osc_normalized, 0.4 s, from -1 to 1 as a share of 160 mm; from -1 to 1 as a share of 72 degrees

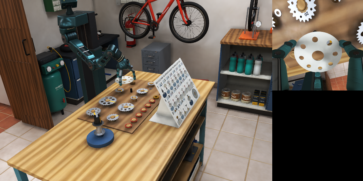R 159 558 100, 0 -1 -100, 66 -75 0, 133, tips 0 -75 153, 64 37 153, -65 38 153. Base. Camera 1562 1526 849, -76 -47 -45, -50 86 -7

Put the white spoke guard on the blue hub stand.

[0.566, -0.087, 0.124, 0.006, 0.002, -0.126, -0.59, 0.000, 0.000, 0.000, 0.000, 0.000, 0.000, -0.002, -0.006, 0.001, 0.000, 0.000, 0.000]
